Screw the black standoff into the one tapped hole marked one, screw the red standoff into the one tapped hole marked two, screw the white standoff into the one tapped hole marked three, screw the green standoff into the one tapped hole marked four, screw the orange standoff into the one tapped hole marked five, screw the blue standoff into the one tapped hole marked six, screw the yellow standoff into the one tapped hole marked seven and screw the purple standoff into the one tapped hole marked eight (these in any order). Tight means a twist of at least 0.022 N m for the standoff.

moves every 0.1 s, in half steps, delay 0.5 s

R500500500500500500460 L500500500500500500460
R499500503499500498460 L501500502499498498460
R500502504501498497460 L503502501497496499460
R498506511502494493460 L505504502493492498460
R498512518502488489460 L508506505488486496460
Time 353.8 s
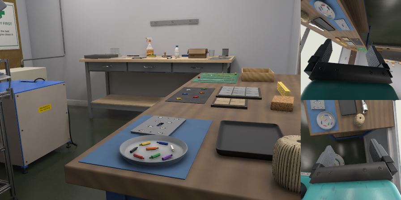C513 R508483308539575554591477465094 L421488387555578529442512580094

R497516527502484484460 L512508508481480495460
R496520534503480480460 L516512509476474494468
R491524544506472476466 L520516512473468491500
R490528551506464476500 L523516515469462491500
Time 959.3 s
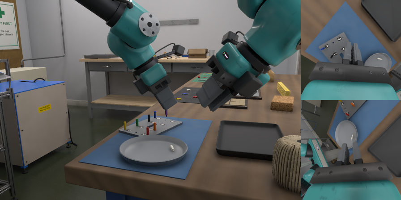C513 R524532373439573531578550537014 L510542415551586507520496402004

hold
R500500500
hold
hold
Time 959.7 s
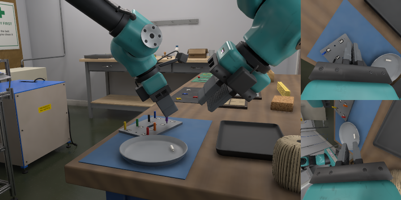C513 R524532373439573531578561510014 L510547416550586508516500401004

hold
L498500501
L496500500
L493502498
L492502497
L497502497
L502502499
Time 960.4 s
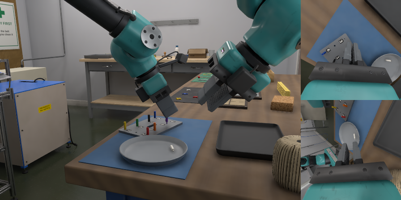C513 R524532373439573531578561510014 L510547416550586508516500401004

L505504502
hold
L503502501
L504502500
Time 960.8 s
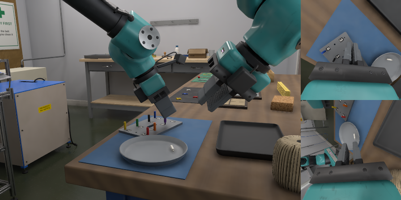C513 R524532373439573531578561510014 L509548416550586508516500401004

L504504500
hold
L503504501
hold
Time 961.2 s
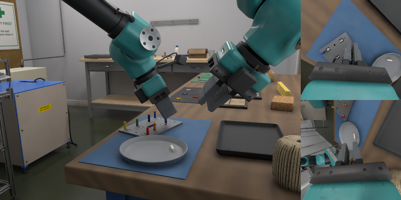C513 R524532373439573531578561510014 L510548416550586508516500401004

L500500500
hold
hold
hold
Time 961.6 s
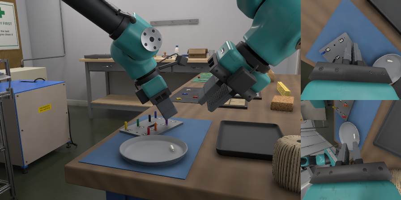C513 R524532373439573531578561510014 L510549416550587508516500401004

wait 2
L502502499500514506500
L501502497500532511500
L500502496499548509500
L500502494500560504500
L498502494498566494500
L494500496494564483500
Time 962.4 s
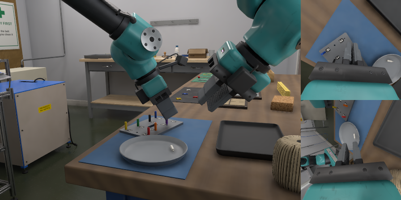C513 R524532373439573531578561510014 L510549416550586508516500401004

L493500498491566482500
L495500498493568488500
L497502497499558498500
L500502496507542506500
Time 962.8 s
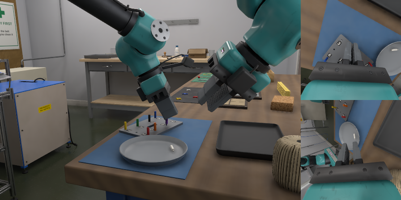C513 R524532373439573531578561510014 L510549415544589492482500402004

L500498496508524505500
L501494497
L500494500
hold
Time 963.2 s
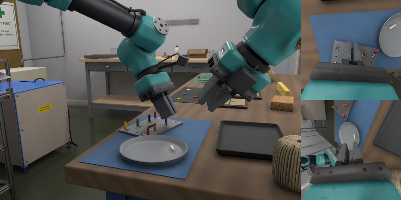C513 R524532373439573531578561510014 L509548414542584465437499422004

hold
L500498500
hold
hold
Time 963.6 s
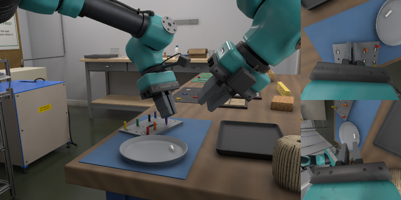C513 R524532373439573531578561510014 L509548413532586461423500437004

L500504500
L500508500501500502510
L500506500501500502508
hold
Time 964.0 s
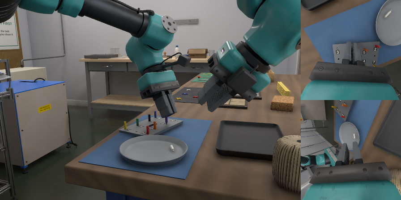C513 R524532373439573531578561510014 L509548413532586461423500437004

hold
L500500500500498500500
L501500502500482500500
L503500503500460500500
